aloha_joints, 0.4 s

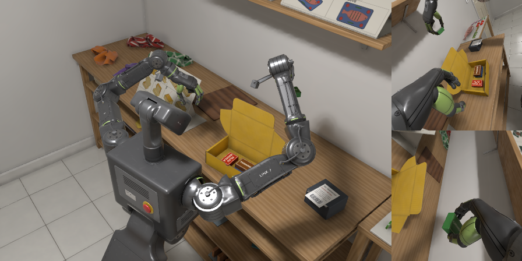R joints 110 30 -62 78 71 -90 -14, 589 -163 1260, 42 -34 -84, 66 75 3, 41, tips 15 18 124, 23 73 125, 7 73 125, -10 43 56, -22 42 51. L joints 93 59 -53 111 108 -81 0, 415 180 1152, 6 -11 -99, -54 83 -13, 40, tips 15 -19 124, 23 -74 125, 7 -74 125, -10 -40 66, -21 -39 60. Torso joints 378. Base. Camera -587 -684 2022, 61 51 -61, 64 -77 0
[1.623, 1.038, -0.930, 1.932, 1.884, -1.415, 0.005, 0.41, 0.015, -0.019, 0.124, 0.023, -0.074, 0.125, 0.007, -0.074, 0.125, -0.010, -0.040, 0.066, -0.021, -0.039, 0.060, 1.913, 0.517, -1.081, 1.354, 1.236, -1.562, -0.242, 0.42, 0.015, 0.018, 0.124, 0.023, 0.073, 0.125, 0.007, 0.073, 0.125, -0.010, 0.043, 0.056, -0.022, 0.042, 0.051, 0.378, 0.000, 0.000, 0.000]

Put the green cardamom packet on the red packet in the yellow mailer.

[1.623, 1.037, -0.931, 1.931, 1.883, -1.415, 0.004, 0.41, 0.015, -0.019, 0.124, 0.023, -0.074, 0.125, 0.007, -0.074, 0.125, -0.010, -0.040, 0.066, -0.022, -0.039, 0.060, 1.760, 0.632, -1.016, 1.789, 1.307, -1.496, -0.109, 0.27, 0.015, 0.036, 0.121, 0.023, 0.064, 0.123, 0.006, 0.064, 0.122, -0.011, 0.042, 0.056, -0.022, 0.042, 0.051, 0.378, 0.000, 0.000, 0.000]
